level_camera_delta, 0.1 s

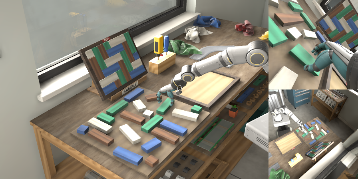R 126 918 1372, 0 100 0, -86 0 51, 52, tips 13 7 105, 18 72 105, 3 71 105. Base. Camera 959, -2 52 85, 100 3 0

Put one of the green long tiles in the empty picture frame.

R500511500500500500485t500506500i500493500m500493500
